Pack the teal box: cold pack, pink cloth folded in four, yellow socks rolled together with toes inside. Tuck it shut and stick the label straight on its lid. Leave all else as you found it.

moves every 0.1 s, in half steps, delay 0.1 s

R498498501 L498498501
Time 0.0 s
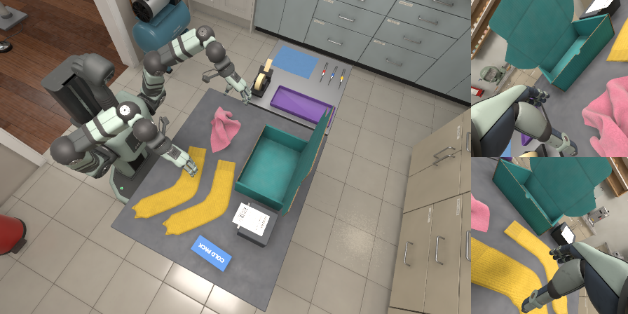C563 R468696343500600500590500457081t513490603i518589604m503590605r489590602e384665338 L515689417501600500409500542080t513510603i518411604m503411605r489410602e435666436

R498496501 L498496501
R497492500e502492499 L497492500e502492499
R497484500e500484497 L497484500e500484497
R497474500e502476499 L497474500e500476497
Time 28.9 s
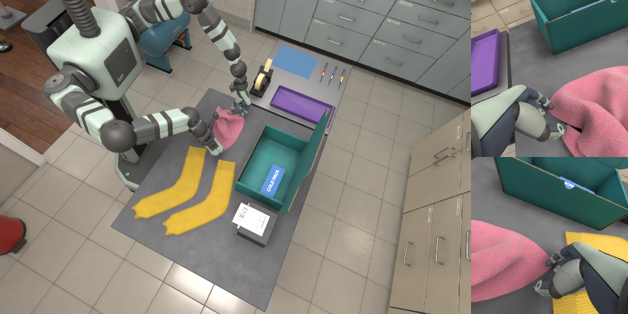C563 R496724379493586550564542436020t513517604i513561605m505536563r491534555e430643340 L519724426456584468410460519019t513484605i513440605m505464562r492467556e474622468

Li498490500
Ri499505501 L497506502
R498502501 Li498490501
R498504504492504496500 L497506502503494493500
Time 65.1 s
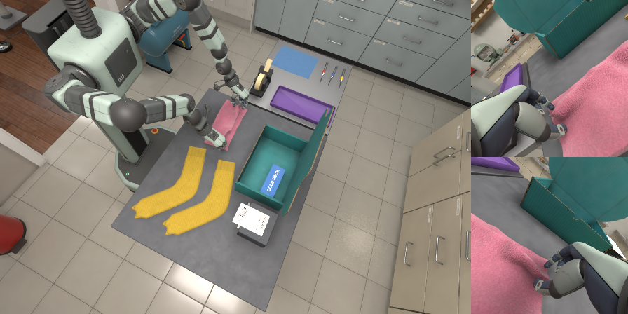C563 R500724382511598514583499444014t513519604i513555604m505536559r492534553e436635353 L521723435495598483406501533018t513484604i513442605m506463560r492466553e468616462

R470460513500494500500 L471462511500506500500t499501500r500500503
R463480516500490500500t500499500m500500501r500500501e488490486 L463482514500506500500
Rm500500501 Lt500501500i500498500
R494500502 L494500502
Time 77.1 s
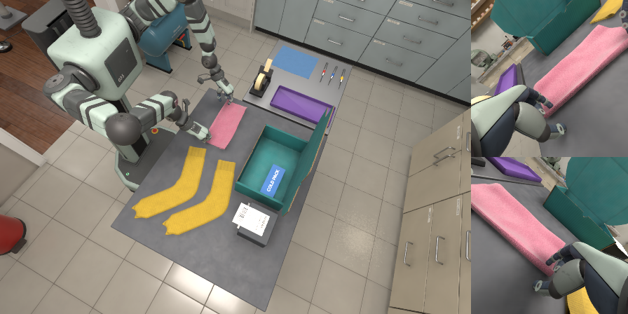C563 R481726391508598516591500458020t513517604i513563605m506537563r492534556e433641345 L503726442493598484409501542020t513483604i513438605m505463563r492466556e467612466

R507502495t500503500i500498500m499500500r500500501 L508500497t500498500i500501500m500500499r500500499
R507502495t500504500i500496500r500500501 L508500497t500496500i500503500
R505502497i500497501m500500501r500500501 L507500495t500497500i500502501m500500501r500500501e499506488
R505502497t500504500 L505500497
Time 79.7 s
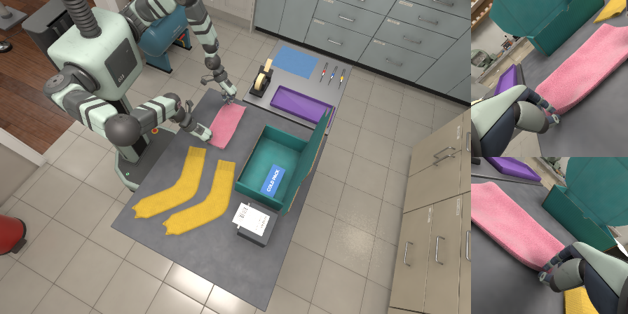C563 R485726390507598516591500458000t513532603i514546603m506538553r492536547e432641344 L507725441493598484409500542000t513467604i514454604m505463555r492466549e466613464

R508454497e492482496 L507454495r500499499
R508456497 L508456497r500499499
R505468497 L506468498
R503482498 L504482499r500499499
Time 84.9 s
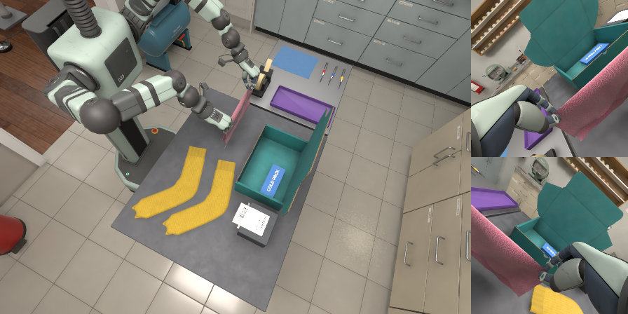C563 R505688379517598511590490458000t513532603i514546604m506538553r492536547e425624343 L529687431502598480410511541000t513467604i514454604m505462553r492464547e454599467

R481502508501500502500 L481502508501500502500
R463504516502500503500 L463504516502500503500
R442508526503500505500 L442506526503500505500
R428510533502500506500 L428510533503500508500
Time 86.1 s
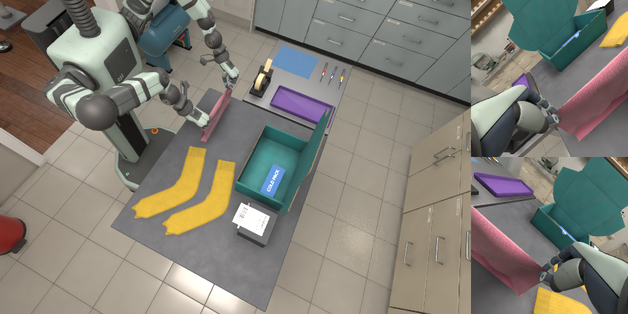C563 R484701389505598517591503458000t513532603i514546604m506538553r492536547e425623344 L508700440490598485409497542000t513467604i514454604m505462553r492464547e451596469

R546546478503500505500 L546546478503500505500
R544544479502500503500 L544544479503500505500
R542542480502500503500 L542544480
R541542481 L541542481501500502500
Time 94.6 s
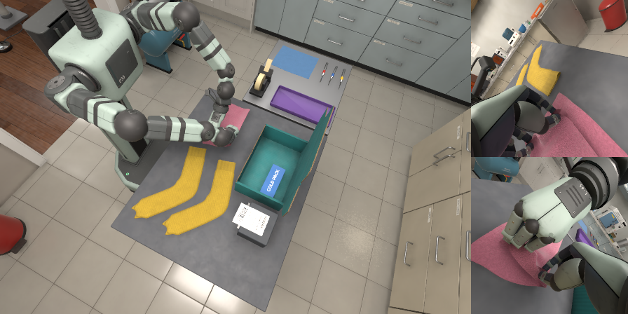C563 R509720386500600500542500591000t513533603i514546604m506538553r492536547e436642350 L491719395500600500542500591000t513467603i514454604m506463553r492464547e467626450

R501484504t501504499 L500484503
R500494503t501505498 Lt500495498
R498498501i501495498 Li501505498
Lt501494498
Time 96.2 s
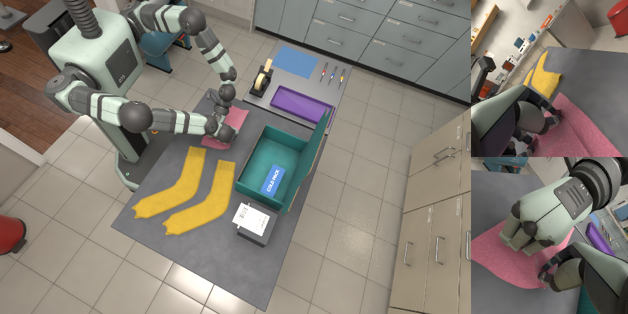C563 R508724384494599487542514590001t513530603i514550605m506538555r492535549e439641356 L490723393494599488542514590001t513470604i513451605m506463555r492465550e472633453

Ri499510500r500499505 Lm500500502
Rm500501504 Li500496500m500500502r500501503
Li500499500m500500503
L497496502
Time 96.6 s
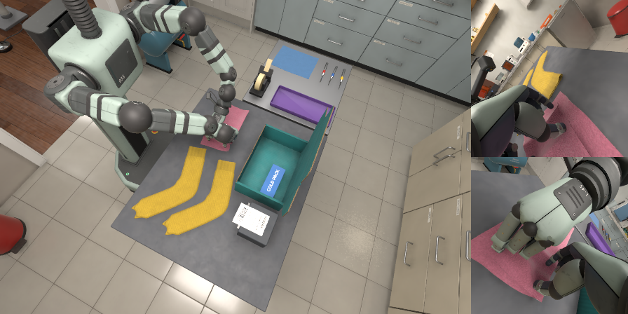C563 R508724384494599488542514590020t512517604i512562605m506537561r492534555e439641356 L490724393494599488542514590020t513483604i513438605m506464560r492466556e472633453

R497486500 L496484501
R498470501t500499500i500501500 L498468501t500501500
R502454510502500499500t500497500i500503500 L501456512t500503500i500497500
R509450523504500499500 L501452526503500498500
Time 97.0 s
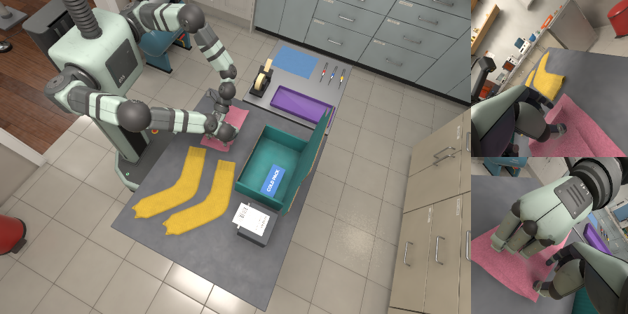C563 R508720384495599488542513590021t512516604i512563605m506537562r492534555e439639356 L490719393494599488542514590021t513484604i513437605m506463562r492466556e471630454

R522464541506500498500 L505464548507500495500
R533484557509500496500 L509484569509500496500
R537498567511500495500 L513500581512500496500
R537502567511500495500 L514504578511500495500
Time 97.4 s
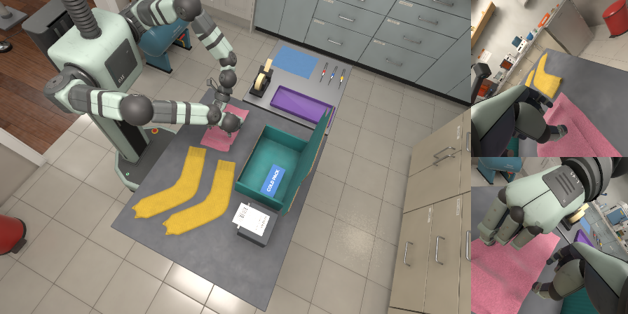C563 R514714394497600493542508590025t512514604i512565605m506537562r492534555e440638360 L492714404497600493542508591025t513487604i513435605m506463562r492466556e469622457

R530500557511500495500 L510502566511500495500
R520498539508500494500 L506500550508500497500
R509498520 L501500526
R501500509502500499500 L499500508502500499500
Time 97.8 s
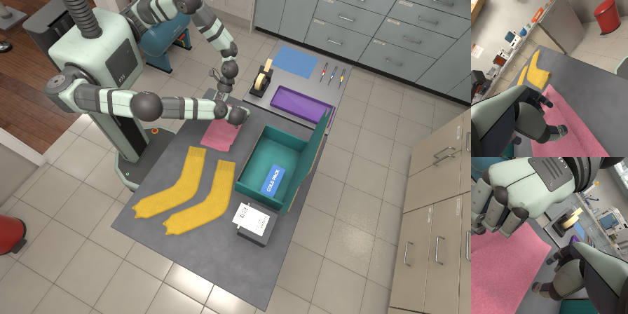C563 R520714405500600500542500591025t512513604i512565605m506537562r492534555e444644368 L495714417500600499542501591025t513487604i513435605m506463562r492466556e468618461

hold
R496498498
R496498498t500499500i500501500 Lt500501500
R495508496t500498500i500502500 L493508497t500502500i500498500
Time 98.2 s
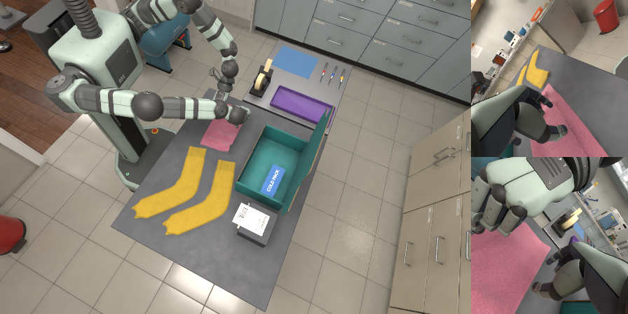C563 R521714405500600500542500591025t512513604i512565605m506537562r492534555e444645369 L495714417500600500542500591025t513487604i513435605m506463562r492466556e468618461

R491522491t501498500 L490520492
R489536488 L489534488
R490546485 L491542487
R493544490 L491542491
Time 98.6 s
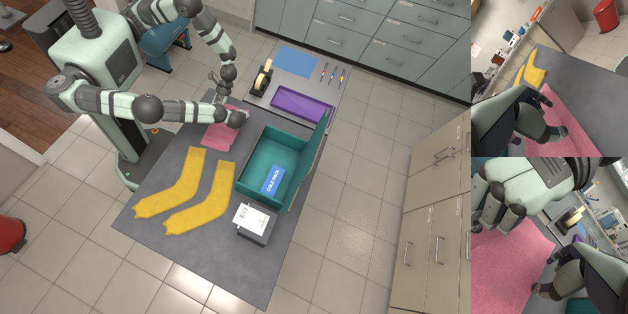C563 R519720404500600500542500591028t513512604i512567605m506537562r492534555e444647367 L493720416500600500542500591027t513488604i513433605m506463562r492466556e469620459

R495536496 L493534497
R497520502 L496520501
hold
R496506501
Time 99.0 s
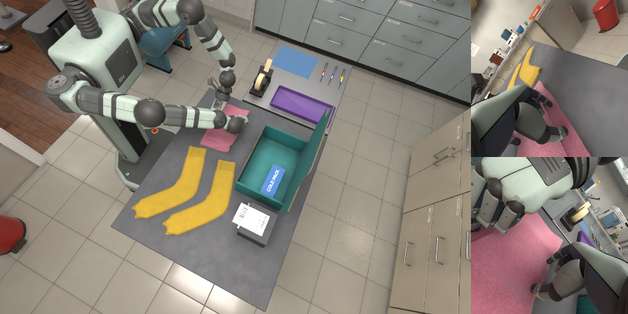C563 R519726403500600500542500591029t513511604i512567605m506537562r492534555e445652367 L492726415500600499542500591028t512489604i513433605m506463562r492466556e471625458

Rt500500501
Li500499500
Rt500501500 Lt501499500i500501500
Rt501505500i501495500 Lt501494500i501505500r500500499
Rt501510499i501491499m500500497r500500498 Lt501490499i501509499m500500497r500500497
Li501509499
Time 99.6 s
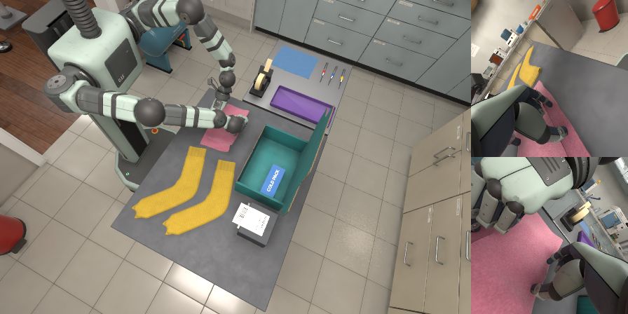C563 R519726403500600500542500591028t512511604i513567605m506537562r492534555e445652368 L492726415500600499542500591027t512488604i513434605m506463562r492466556e471625458

Rt501510499i501493499r500500497 Lt500491499i500508499
Rt500508499i500495500m500500497 Lt500495500m500500497r500500498
Rt500507499i500496500r500500498 Lt500495500i500505500r500500498
Rt500506500i500496500m500500497r500500498 Lt500496500m500500497r500500498
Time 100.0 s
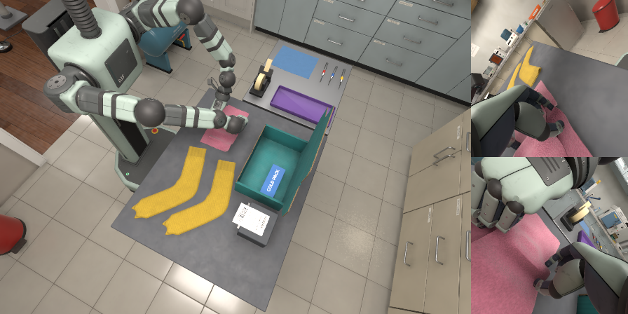C563 R519726403500600500542500591014t513520604i514557604m506537559r492534552e445652368 L492726415500600499542500591012t513478603i513443604m506463559r492466553e471625457

Rt500505500i500496500m500500497r500500498 Lt500494499i500504499m500500497r500500498
Rt500505499i500496499r500500498 Li500503499r500500498
Rt500505499i500495499m500500498r500500498 Lt500495499i500504499m500500498r500499498
Rt500505499m500501498r500501498 Lm500499498r500499498
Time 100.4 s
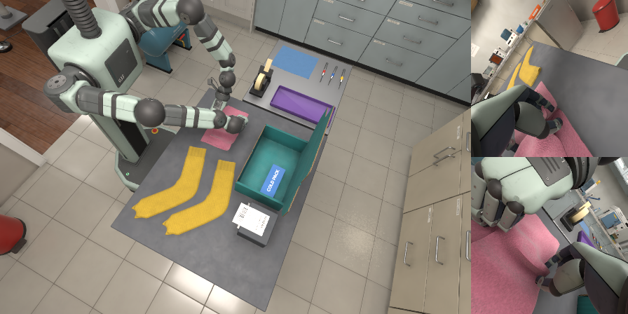C563 R519726403500600500542500591008t513525603i513553604m506537555r492534550e445652368 L492726415500600500542500591005t513473603i513448604m506463555r492466550e471626458

Li500503500
Ri500497500r500501499 Lt501497500r500499499
Rt500504500r500501499 Li501503500r500499499
Li501504499
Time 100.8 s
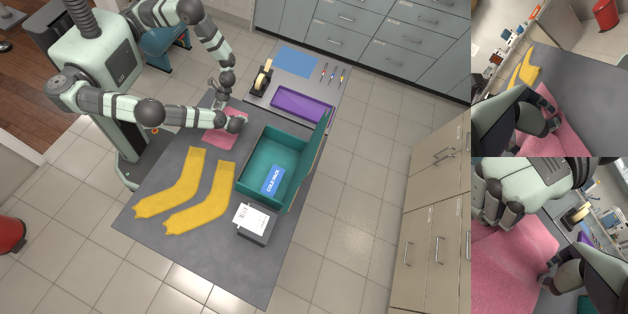C563 R519726403500600500542500591004t513528603i513551604m506538553r492535548e445652367 L492726415500600499542500591002t513470603i513450604m506462553r492465548e471625458

Ri500496499r500501499 Lt500497499r500499499
Rt500505499i501495499 Li500504499
hold
Lt500498500
Rt500505499i501495499 Lt500498500
hold
Lt500497500
Ri500494499 Li500503499
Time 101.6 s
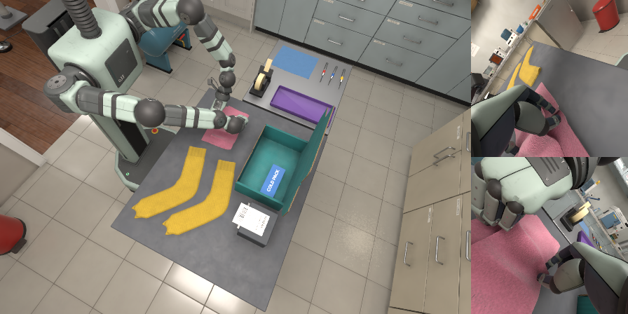C563 R519726403500600500542500591002t513529603i514550605m506538553r492536547e445652367 L492726415500600500542500591000t513468603i514452604m506462553r492464547e471626458

R494500499 L500496500
R494490499t500506498i501494498 L498486501t500497499i500504499
R496474501t500506499i501494498 L498470501
R496456501 L497454500t500497499
R496448501 L496450501
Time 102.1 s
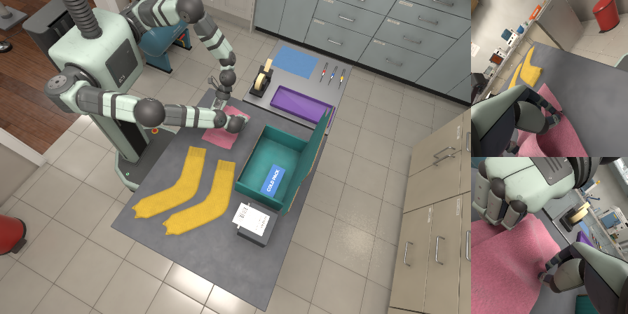C563 R519724403500600500542500591000t513532603i514547604m506538553r492536547e445650367 L493723415500600500542500591000t513467603i514453604m506462553r492464547e470623458

R496456501t500504499 L496456501
R497470500t500504499i501495499 L497470500i500503499
R497486500
Rt500504499
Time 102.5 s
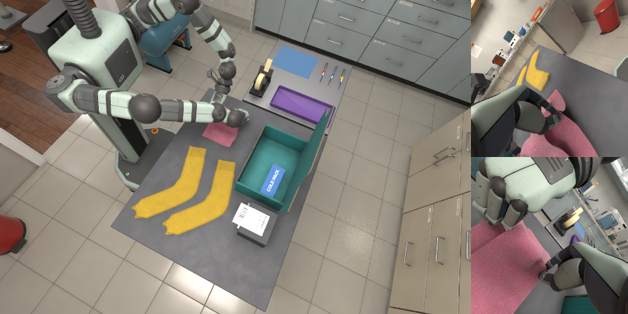C563 R519715403500600500542500591000t513533603i514547604m506538553r492536547e444644366 L492714415500600500542500591000t513467603i514454604m506462553r492464547e467617459

R497498500t500505499i500494498
hold
Rt500506498i501494498
hold
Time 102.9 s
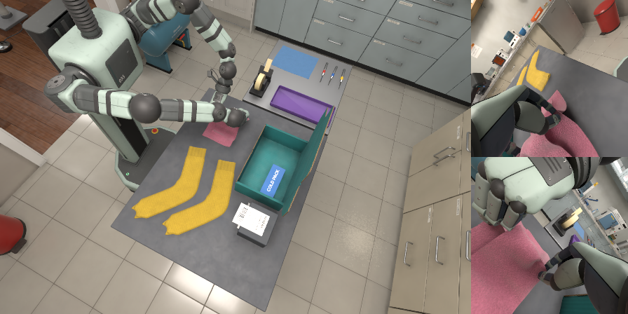C563 R519715403500600500542500591000t513533604i514547605m506538553r492536547e443644366 L493714415500600500542500591000t513467603i514454604m506462553r492464547e467617459

R496494501i501493498 L498492501
R498478501 L498478501
R498458501 L497458500
R496434501 L496436501
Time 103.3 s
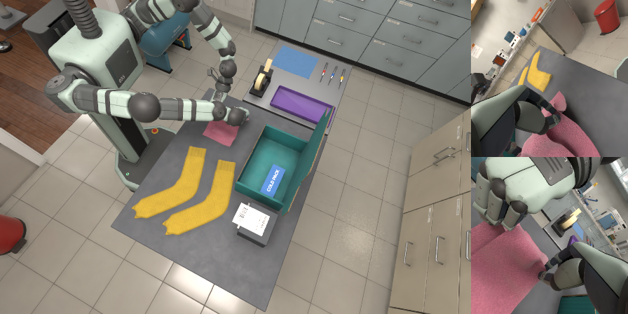C563 R519712403500600500542500591000t513533604i514546605m506538553r492536547e443643366 L493711415500600500542500591000t513467603i514454604m506462553r492464547e466616460

R494420499 L497420500
R497414495499502498500t500507498 L500414497500502500500
R500416490498502497500 L504414492500504500500
R506414477495506493500 L509414481500506500500
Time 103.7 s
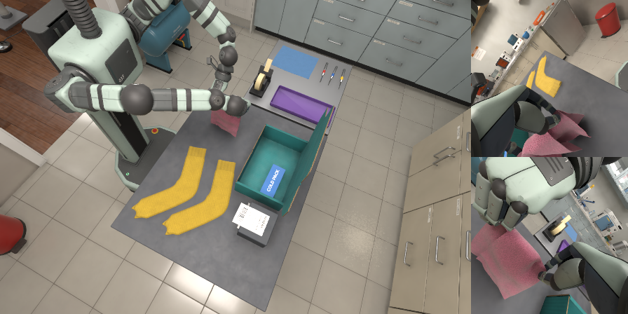C563 R519695402501600499543500590000t513533604i514546605m506538553r492536547e441634366 L493695415500600500543500591000t513467603i514454604m506462553r492464547e461608463

R509418464496508491500e489470495 L515420472500508500500
R513422452494512487500 L521424463500512500500
R514430446491514484500 L523430457501516502500
R516432442489514484500 L525432453501516502500
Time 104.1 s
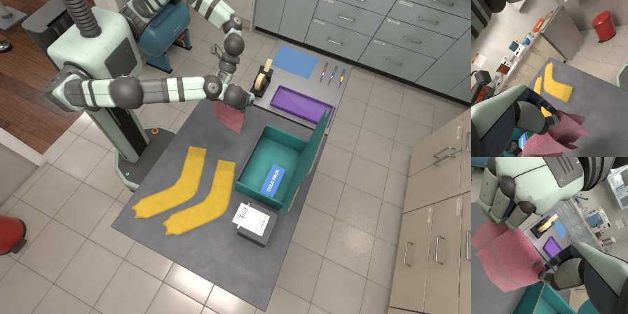C563 R522678394508600495549500587000t513533604i514546605m506538553r492536547e438625364 L497678408500600500549500587000t513467603i514454604m506462553r492464547e461605467

R514436446490514485500 L523438457500514500500
R510448459494512487500 L519450467499510498500
R506468474496508491500i501493497 L512466479499506498500
R501484487 L503482490
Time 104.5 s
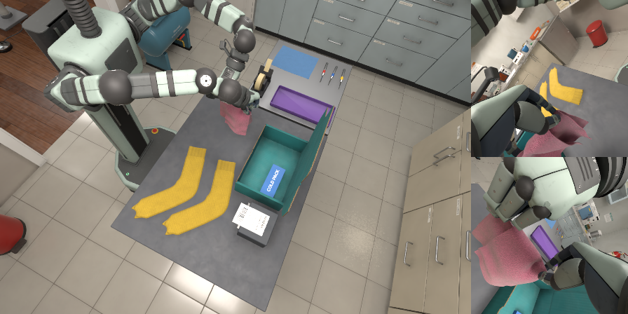C563 R526666383518598488557500582000t513533604i514546605m506538553r492536547e433619362 L502666400500600500557500582000t513467603i514454604m506462553r492464547e469615467

hold
hold
hold
hold
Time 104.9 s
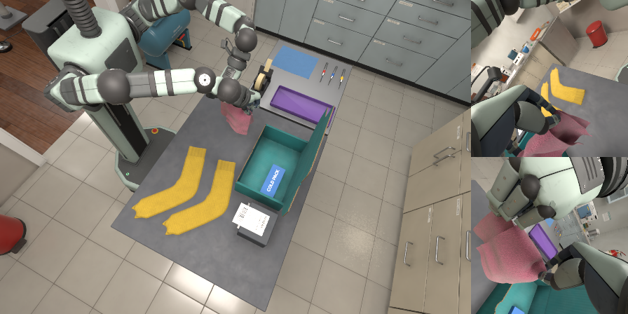C563 R526665382519597487558500582000t513533604i514547605m506538553r492536547e433618362 L502665399500600500557500582000t513467603i514454604m506462553r492464547e470617466

hold
R494500502 L496500501
hold
hold
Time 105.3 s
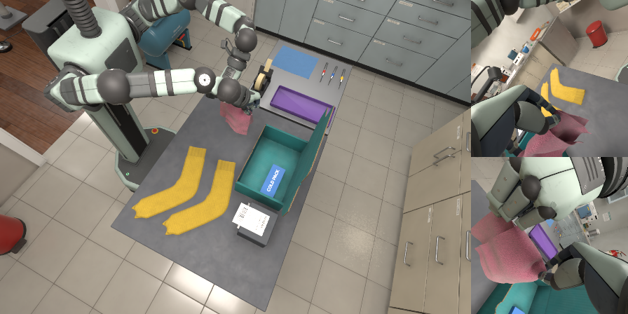C563 R526665382518597487558500582000t513533604i514547605m506538553r492536547e433618362 L502665399500600500557500582000t513467603i514454604m506462553r492464547e470617466

hold
hold
hold
hold
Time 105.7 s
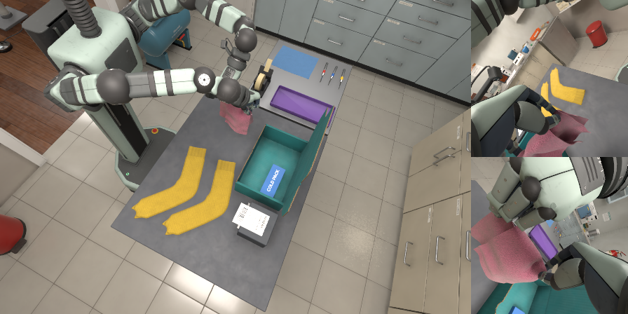C563 R526665382519597487558500582000t513533604i514547605m506538553r492536547e433618362 L502665399500600500557500582000t513467603i514454604m506462553r492464547e470617466

hold
hold
hold
B501499501
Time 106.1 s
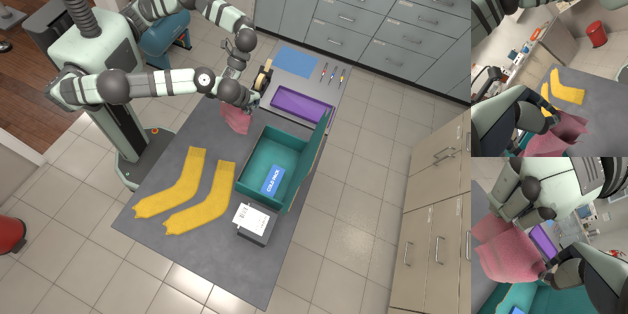C563 R526665382519597487558500582000t513533604i514547605m506538553r492536547e433618362 L502665399500600500557500582000t513467603i514454604m506462553r492464547e470617466

B507497504
L496500501 B517493509
B527488515
B535484520
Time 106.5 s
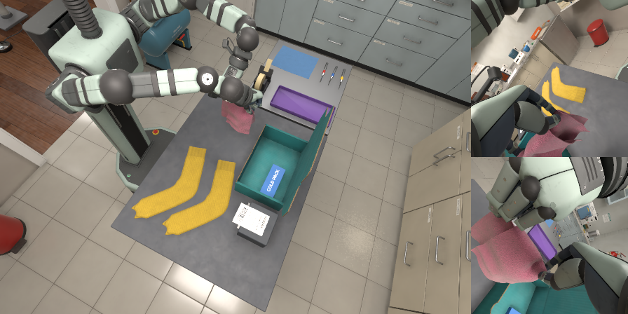C563 R529665382519597487556500583000t513533604i514547605m506538553r492536547e436618361 L505664399501600499556500583000t513467603i514454604m506462553r492464547e473618465

B542481524
B546480526
B547479527
B546479526
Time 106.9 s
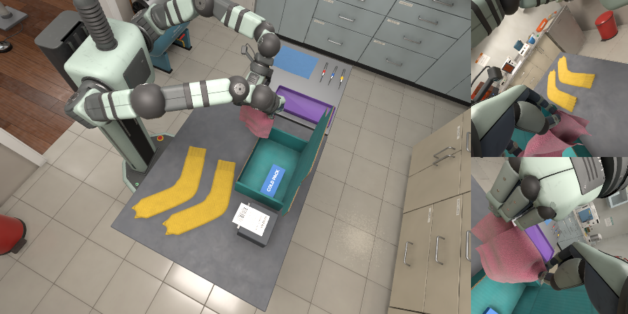C563 R549666379519597489550500587000t513533604i514547605m506538553r492536547e455618352 L524665393500600500549500587000t513467603i514454604m506462553r492464547e484618459

B544481525
B540483522
B532486518
B523489513
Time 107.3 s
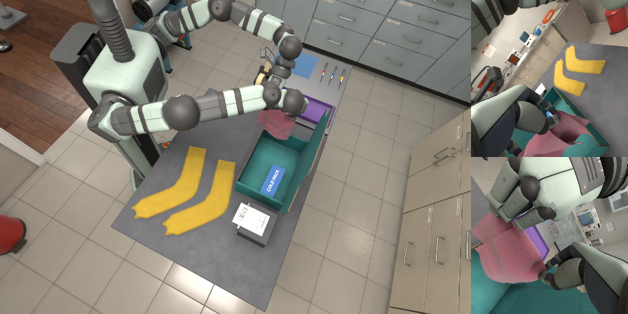C563 R568666378520597490544500590000t513533604i514547605m506538553r492536547e476618344 L542665390500600500543500590000t513467603i514454604m506462553r492464547e498617453

B513494508
hold
hold
hold
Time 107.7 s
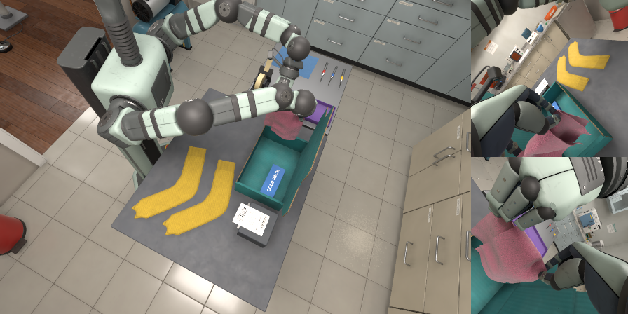C563 R572665378521597491542500591000t513533604i514547605m506538553r492536547e484617341 L546665390500600500541500591000t513467603i514454604m506462553r492464547e502616451

hold
hold
hold
hold
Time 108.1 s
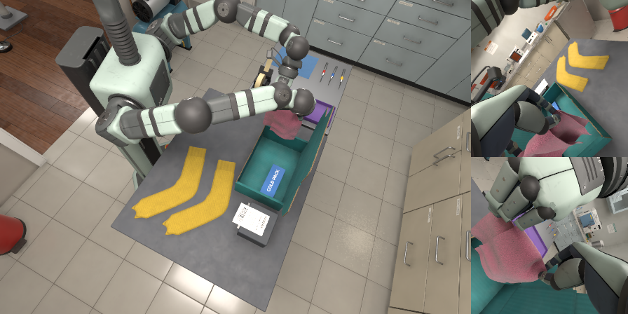C563 R572666378520597491542500591000t513533604i514547605m506538553r492536547e484618342 L546665390500600500541500591000t513467603i514454604m506462553r492464547e502617451

hold
R494498502 L494498502
hold
hold
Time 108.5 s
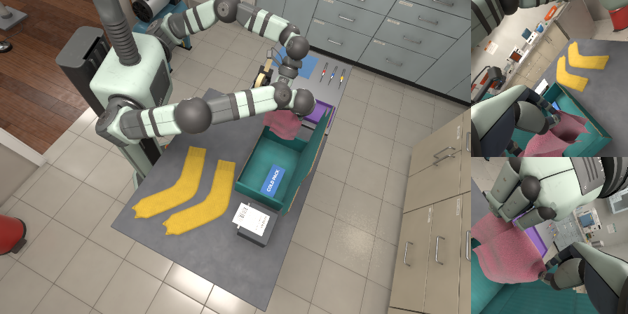C563 R572665379521597491542500591000t513533604i514547605m506538553r492536547e484618342 L546665390500600500541500591000t513467603i514454604m506462553r492464547e502617451

hold
hold
hold
hold
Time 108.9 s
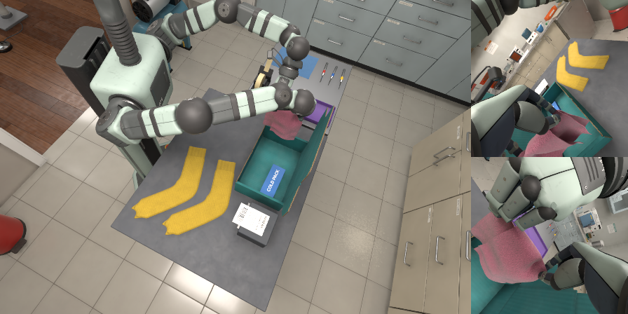C563 R572666378520597491542500591000t513533604i514547605m506538553r492536547e484618342 L546665390500600500541500591000t513467603i514454604m506462553r492464547e503617451

hold
hold
hold
R502510486 L501512487
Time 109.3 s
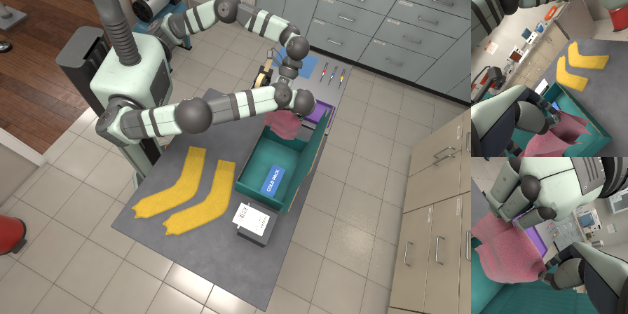C563 R572666378521597491542500591000t513533604i514547605m506538553r492536547e484618342 L546665390500600500541500591000t513467603i514454604m506462553r492464547e503617451

R508526473 L506528474
R511550463 L510550466
R511568468 L511566468
R508576487 L510576486
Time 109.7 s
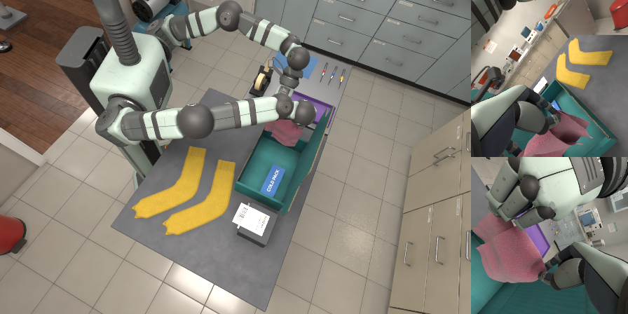C563 R574673373520597491542500591000t513533604i514547605m506538553r492536547e486621340 L548672385500600500542500591000t513467603i514454604m506462553r492464547e505622447

R507576510 L507576510
R510568535 L508566536
R513556547 L513556547
R510550535503500498500 L510552535503500498500
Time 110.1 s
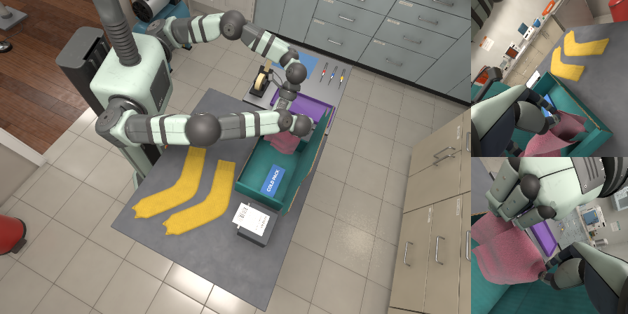C563 R577689376520597491542500591000t513533604i514547605m506538553r492536547e489629340 L551688388500600500542500591000t513467603i514454604m506462553r492464547e507629445

R502548510507498495500 L501550512508500497500
R489540478509498496500 L486540480511500495500
R477530457509498496500 L477530460511500495500
R473528451508498494500 L473528451507500495500
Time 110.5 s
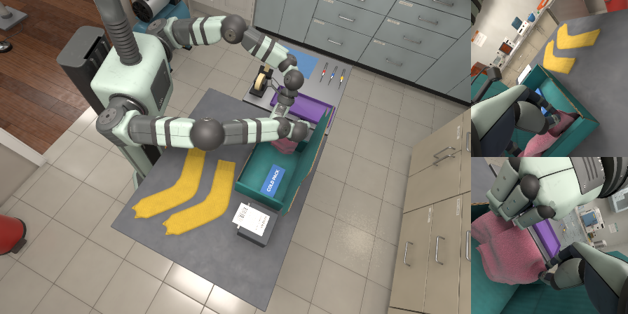C563 R578698376523597495541495591000t513533604i514547605m506538553r492536547e491636339 L552698389502600505541494591000t513467603i514454604m506462553r492464547e508631443

R475530454507498495500 L475530454505500497500
R479532463 L480534465503500498500
R484530474 L484530474503500498500
R491518487 L489518488
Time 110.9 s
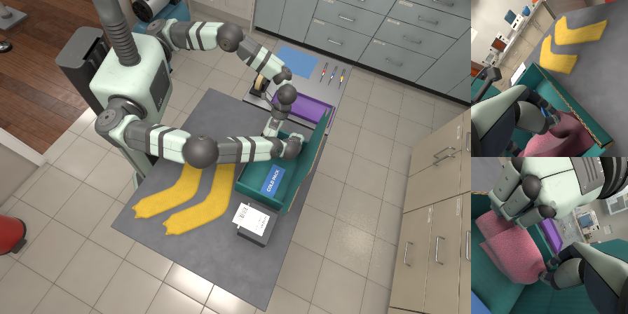C563 R573705367525597499539490591000t513533604i514547605m506538553r492536547e488637328 L547704379504599509541490590000t513467603i514454604m506462553r492464547e505633435

R495504496502500499500 L493504497500500500500
hold
hold
hold
